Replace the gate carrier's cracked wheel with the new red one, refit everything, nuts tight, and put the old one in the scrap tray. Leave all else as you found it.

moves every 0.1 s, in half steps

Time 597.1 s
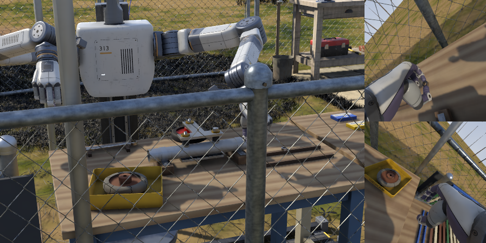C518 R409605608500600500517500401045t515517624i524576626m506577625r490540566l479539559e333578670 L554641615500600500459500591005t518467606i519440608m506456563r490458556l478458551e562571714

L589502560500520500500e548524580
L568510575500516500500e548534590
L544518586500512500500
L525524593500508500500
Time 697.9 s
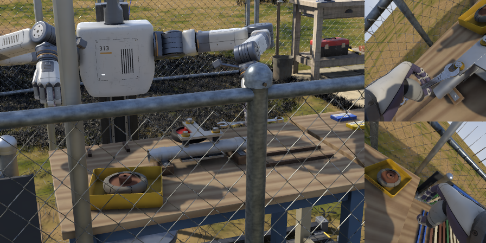C518 R409605607500600500517500401045t515517624i524576626m506577625r490540566l479539559e333578670 L553629642499600500487500599013t515468624i524439626m506439625r489457556l478458551e575579745

hold
L498500500
hold
hold
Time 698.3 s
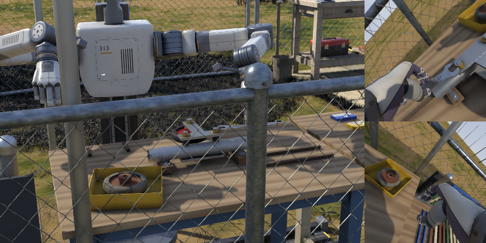C518 R409605608500600500517500401045t515517624i524576626m506577625r490540566l479539559e333578670 L553632642500600500487500599013t515468624i524439626m506439625r489457556l478458551e575579745

hold
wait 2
L496500504500492500500
L492502508500486500500
L489502511500484500500
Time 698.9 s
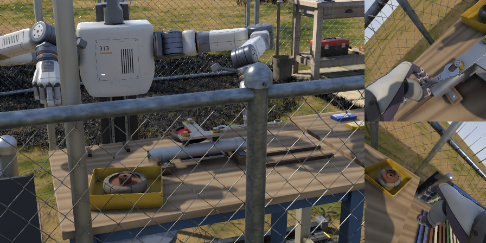C518 R409605607500600500517500401045t515517624i524576626m506577625r490540566l479539559e333578670 L552632642500600500483500599013t515468624i524439626m506439625r489457556l478458551e575579745

L486502507500486500500
L484500501
L486500497
L492500496
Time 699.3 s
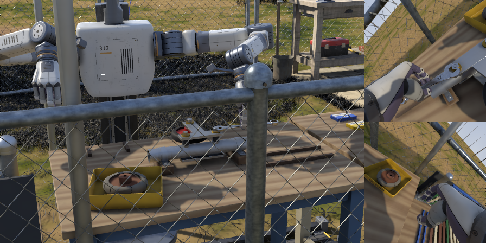C518 R409605607500600500517500401045t515517624i524576626m506577625r490540566l479539559e333578670 L549632643500600500477500597013t515468624i524440626m506439625r489457556l478458551e575579744

hold
hold
hold
L494498496t502482494i498510497m500507497
L488498493t502479492i498511496m500508496
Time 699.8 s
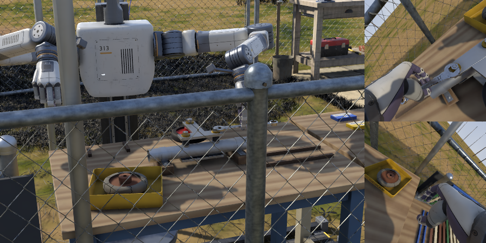C518 R409605608500600500517500401045t515517624i524576626m506577625r490540566l479539559e333578670 L549632642500600500477500597013t515468624i524440626m506439625r489457556l478458551e575579744

L488498493t503478492m500509496
L492500494i498512496
L499500488500512500500m499510496
L501500478500528500500
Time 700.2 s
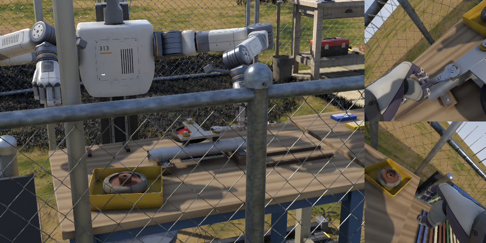C518 R409605608500600500517500401045t515517624i524576626m506577625r490540566l479539559e333578670 L547632641500600500479500598012t514467624i524440626m506439625r489457556l478458551e575579742

L503498472498536500500
L501498470498538500500
L501498470498538500500
L499500470500538500500e493494474
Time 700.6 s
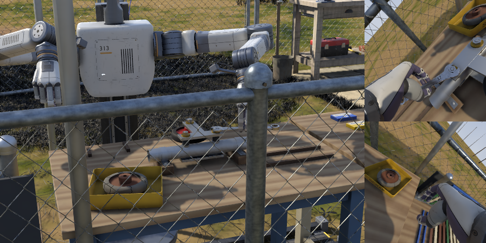C518 R409605608500600500517500401045t515517624i524576626m506577625r490540566l479539559e333578670 L548632636500600500503500600012t515468624i524441626m506440624r489457556l478458551e574579739

L495500470500538500500
L492498468500538500500i499510496m500507497
L493498470500536500500
L491498472500534500500
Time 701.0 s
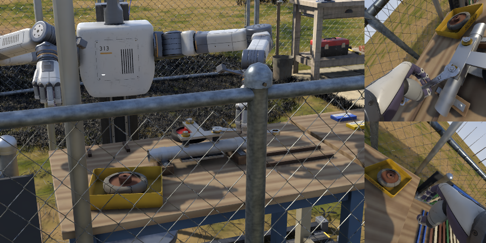C518 R409605608500600500517500401045t515517624i524576626m506577625r490540566l479539559e333578670 L547632631500600500528500596012t515469625i524441625m506441624r489457556l478458551e572579733

L489498477498528500500
L489498481498524500500
L489498483498520500500
L491498484500518500500
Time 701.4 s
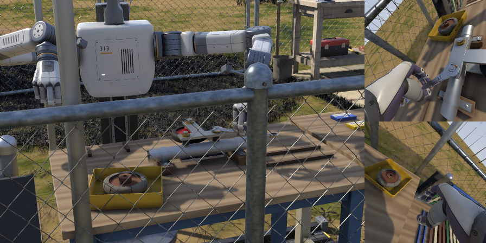C518 R409605608500600500517500401045t515517624i524576626m506577625r490540566l479539559e333578670 L546632627500600500543500590013t515469625i525442625m506441624r489457556l478458551e571580729

hold
L494500492
Lt501476492i498509497m500505498
hold
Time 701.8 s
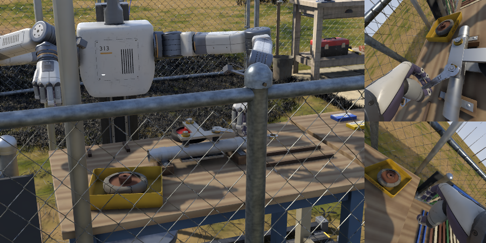C518 R409605608500600500517500401045t515517624i524576626m506577625r490540566l479539559e333578670 L545632627500600500547500588013t516469625i524442625m506442624r489457556l478458551e571580727

hold
L496498498500496500500t500478493i498507498m500504499
L498498502500490500500t500480494i498506498m500503499
L500498506500486500500t500481494
L502498508500486500500t501483495
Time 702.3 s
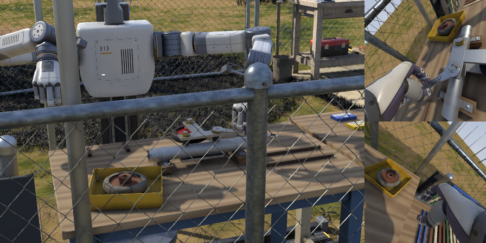C518 R409605608500600500517500401045t515517624i524576626m506577625r490540566l479539559e333578670 L545632627500600500543500590013t514469625i524441626m506441625r489457556l478458551e571580728

L512498503500490502500i499506498
L522498499t501484495e500492504
L530496497500498500500e500496500
L528490495t501485496e500496500
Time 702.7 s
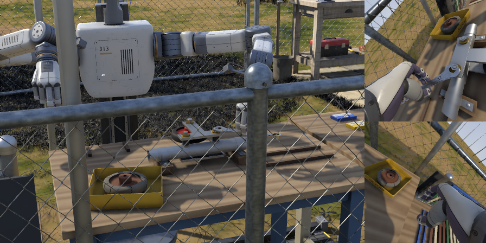C518 R409605608500600500517500401045t515517624i524576626m506577625r490540566l479539559e333578670 L549632627500600500539500592013t514468625i524440626m506439625r489457556l478458551e571579729

L514470493500502500500t501486496e498494494
L491450486500508500500e491484482
L448454468500520500500e480486455
L409476450500532500500e467488430
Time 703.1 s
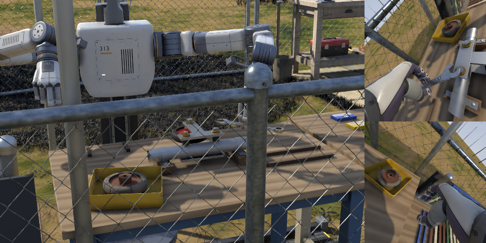C518 R409605608500600500517500401045t515517624i524576626m506577625r490540566l479539559e333578670 L548625624500600499544501590013t514468625i524440626m506439625r489457556l478458551e570577726

L385496440502540500500e454494410
L389502439500538498500e450500412
L410512452500530500500e457510430
L436522469500522500500e468512454
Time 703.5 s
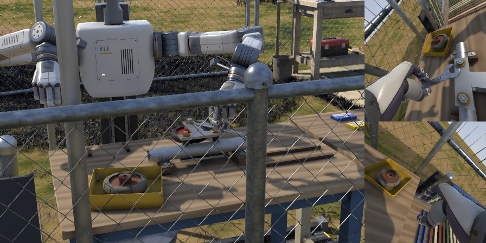C518 R409606607500600500517500401045t515517624i524576626m506577625r490540566l479539559e333578670 L527625613500600500564500577013t514468625i524440626m506439625r489457556l478458551e561577710

L465532486e483514475
L486536495e493514488
L496526500
hold
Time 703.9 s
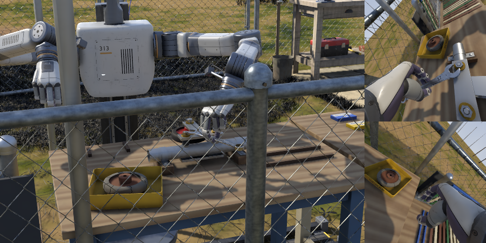C518 R409606607500600500517500401045t515517624i524576626m506577625r490540566l479539559e333578670 L522631611500600501568499573013t514468625i524440626m506439625r489457556l478458551e558580706

L500500500498500500500t503486496
hold
hold
hold
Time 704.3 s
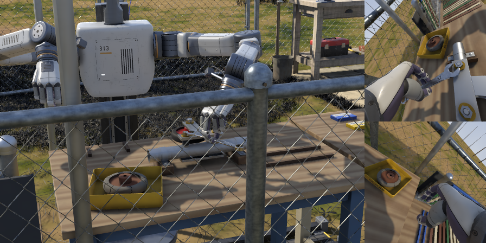C518 R409605608500600500517500401045t515517624i524576626m506577625r490540566l479539559e333578670 L522631611500600500568500573013t515468625i524440626m506439625r489457556l478458551e559580707

hold
hold
L496502504
L490504508500498500500
L487504511
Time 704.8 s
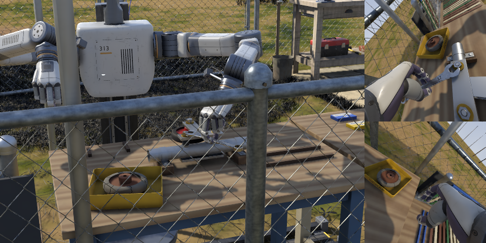C518 R409605607500600500517500401045t515517624i524576626m506577625r490540566l479539559e333578670 L522632612500600500568500573013t515468625i524440626m506439625r489457556l478458551e559580707

L488500509
L492498504
hold
hold
hold
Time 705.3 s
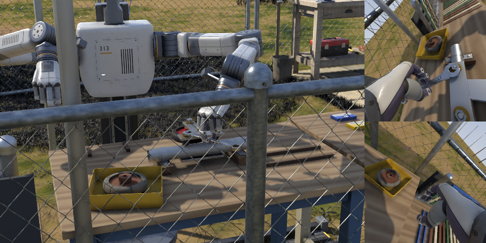C518 R409605607500600500517500401045t515517624i524576626m506577625r490540566l479539559e333578670 L520632613500600500568500574013t515468625i524440626m506439625r489457556l478458551e560580708

L494500504t502480493i499509497m499509496
L488500509t503478492i498510496m499510495
L486500509t503477491i498511496m499511495
L490498504500502500500
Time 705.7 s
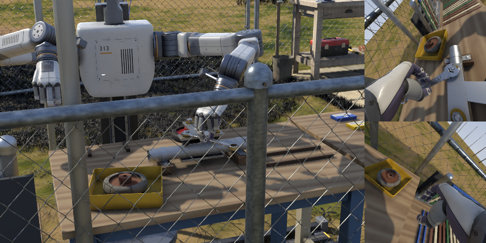C518 R409605607500600500517500401045t515517624i524576626m506577625r490540566l479539559e333578670 L518632614500600500568500574012t515467624i524440626m506440625r489457556l478458551e560580708

L488498495500514500500t503477492m500510496
L483498487500526502500
L477500481500536502500
L475500481500538500500
